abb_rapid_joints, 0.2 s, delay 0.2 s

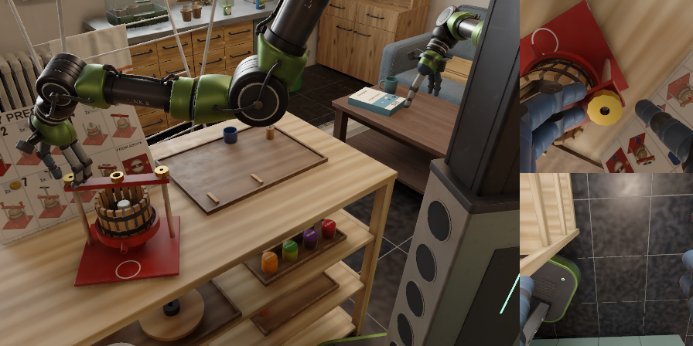R joints 7 27 56 33 -106 53, 595 -223 153, 5 2 -100, 52 -85 1, 126, tips 0 -75 146, 12 74 147, -12 74 147. L joints 79 18 81 16 -62 155, 213 765 210, -1 -1 -100, 55 84 -2, 43, tips 0 34 145, 12 -26 146, -12 -26 146. Torso joints 825. Base. Camera -570 470 718, 82 -12 -56, -15 -99 0
T_ROB_R: MoveAbsJ [7.3,27.4,56.4,33.2,-106.3,53.3], vmax, fine, tool0;
T_ROB_R: g_MoveTo 126.1;
T_ROB_R: Set_thumb [0.0,-74.8,145.6];
T_ROB_R: Set_index [11.5,73.6,146.7];
T_ROB_R: Set_middle [-11.5,73.6,146.7];
T_ROB_L: MoveAbsJ [79.1,18.0,80.6,15.7,-62.4,155.0], vmax, fine, tool0;
T_ROB_L: g_MoveTo 43.2;
T_ROB_L: Set_thumb [0.0,34.4,145.3];
T_ROB_L: Set_index [11.5,-25.8,146.2];
T_ROB_L: Set_middle [-11.5,-25.8,146.1];
Set_torso [824.8];
Set_base [0.0,0.0,0.0];

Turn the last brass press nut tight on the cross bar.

T_ROB_L: MoveAbsJ [78.4,17.4,81.3,11.9,-60.5,161.9], vmax, fine, tool0;
T_ROB_L: g_MoveTo 34.3;
T_ROB_L: Set_thumb [0.0,27.3,145.3];
T_ROB_L: Set_index [11.5,-23.3,146.2];
T_ROB_L: Set_middle [-11.5,-24.5,146.1];
Set_base [0.1,0.0,0.0];
